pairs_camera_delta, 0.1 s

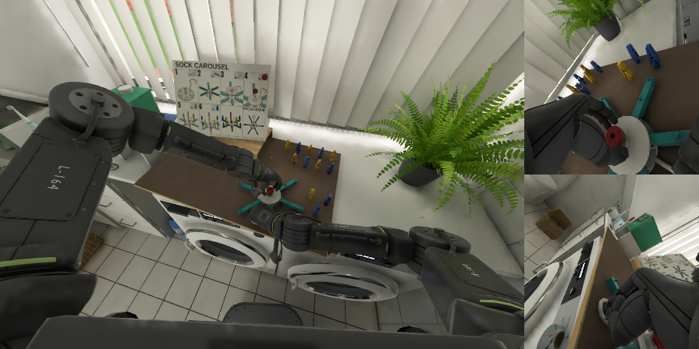R -17 158 598, -8 34 94, -83 -55 13, 0, tips 18 37 68, 14 40 104, 5 37 62, -9 34 56, -19 33 50. L 30 58 635, 0 66 75, -85 39 -35, 33, tips 13 -16 104, 19 -62 105, 5 -62 105, -8 -34 55, -18 -32 50. Base. Head 2 49. Camera 581, 0 -65 -76

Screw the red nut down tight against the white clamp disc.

R: position x=-1 y=+0 z=+0 thumb thumb_x=+0 thumb_y=+0 thumb_z=-1 index index_x=+0 index_y=+0 index_z=+0 middle middle_x=+0 middle_y=+0 middle_z=+0 ring ring_x=+0 ring_y=+0 ring_z=+0 little little_x=+0 little_y=+0 little_z=+0 | L: position x=-1 y=-2 z=+2 rotation rx=+0.4 ry=-5.9 rz=-6.9 grip=-1 thumb thumb_x=+0 thumb_y=+0 thumb_z=+0 index index_x=+0 index_y=+1 index_z=+0 middle middle_x=+0 middle_y=-1 middle_z=+0 little little_x=+0 little_y=+0 little_z=+0 | base forward=+0 left=+0 turn_left=+0.0
